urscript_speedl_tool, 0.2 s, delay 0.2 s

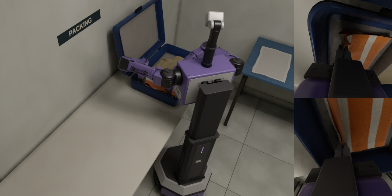R 256 1481 1546, 3 100 6, 51 -7 86, 7. L 46 1481 1671, 3 100 5, 51 -6 86, 6. Base. Camera 1535, 4 70 71, 100 -5 0

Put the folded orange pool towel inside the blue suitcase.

speedl(in_tool([-0.001, -0.011, 0.010, 0.03, 0.01, 0.01]), a=5) # right
rq_move(240) # right
speedl(in_tool([0.000, -0.007, 0.010, 0.03, -0.01, 0.00]), a=5) # left
rq_move(241) # left
set_base([0.000, 0.000, 0.00])
